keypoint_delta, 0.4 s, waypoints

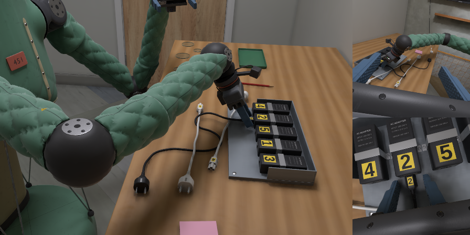R 216 543 908, 51 86 -6, -11 0 -99, 45. L 5 297 1212, 24 7 -97, -97 4 -24, 110. Camera 576, 1 51 86, 100 -1 0

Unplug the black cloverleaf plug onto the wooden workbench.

R500501500495499455505499543 L500500500
